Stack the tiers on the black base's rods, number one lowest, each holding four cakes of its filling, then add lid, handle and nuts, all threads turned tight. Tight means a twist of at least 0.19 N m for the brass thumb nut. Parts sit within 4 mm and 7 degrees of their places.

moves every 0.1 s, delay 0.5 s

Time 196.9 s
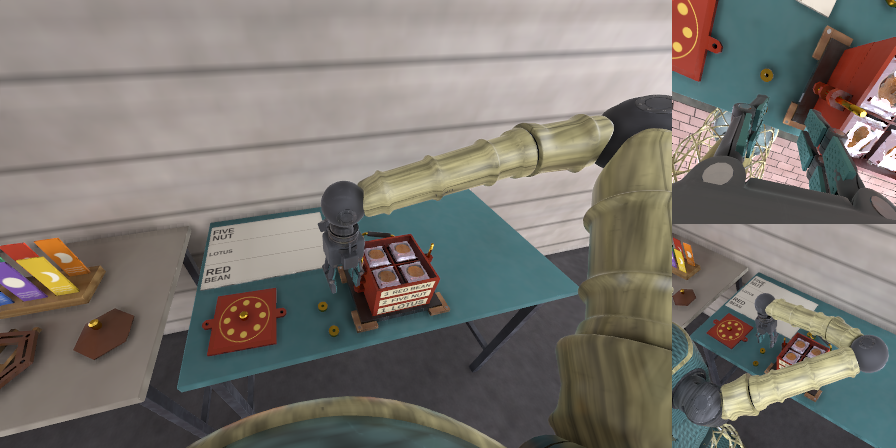C541 R498636344501600500594499534049e617546347 E490541

R447513497500492500500e444511516
R447514498500492500500
R448515499500492501500
R449516500500493501500
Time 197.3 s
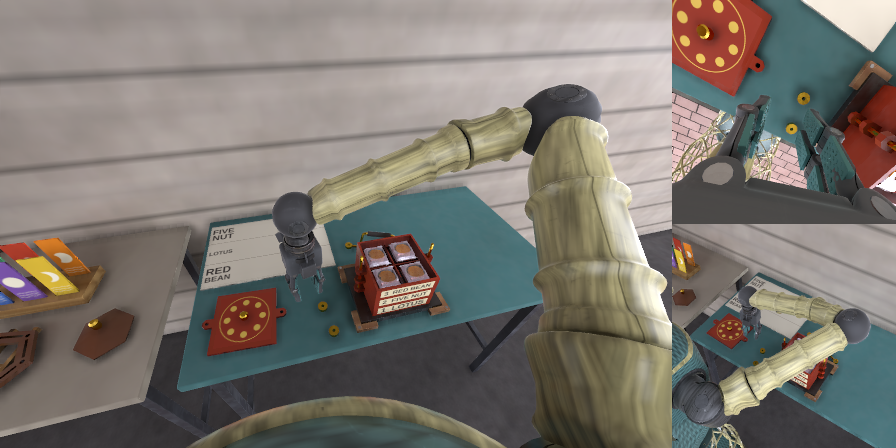C541 R475640341500600500590500545044e591545359 E490541

R452519500500494501500
R457520501501495501500
R472519501501497501500
R487515501
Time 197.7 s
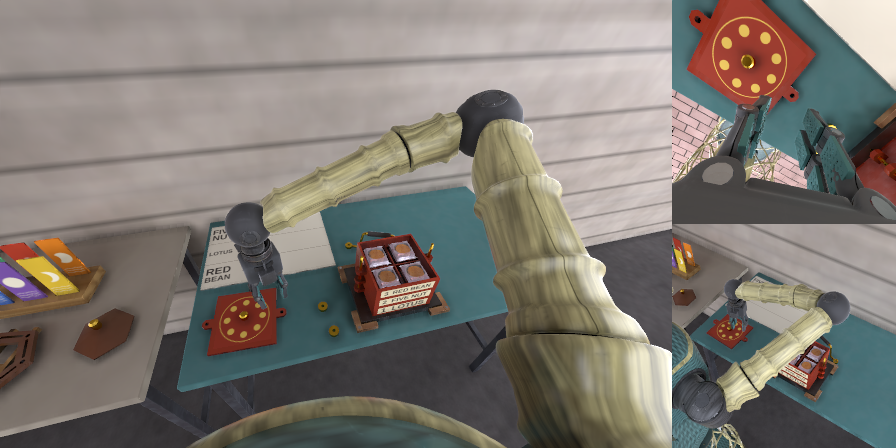C541 R452646340501600500584499555044e566549366 E490541

R497508501
R500503500
hold
hold
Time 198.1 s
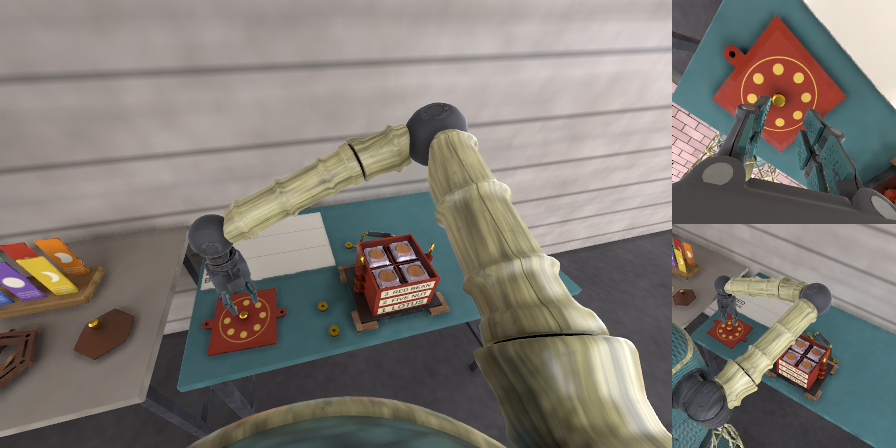C541 R433654340501600500579500562044e545554368 E490541

hold
hold
hold
R501500500
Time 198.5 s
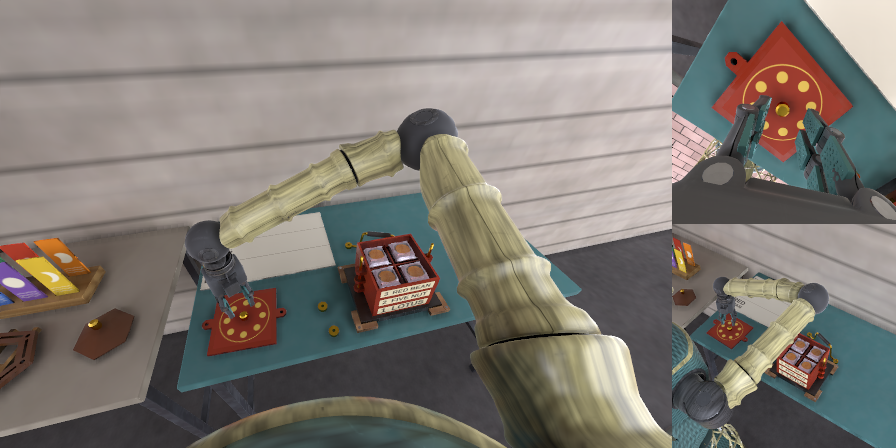C541 R431657340500600500579500562044e541557368 E490541

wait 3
R499507499500500500492
R499516498
R500527498e496519503
R500532499
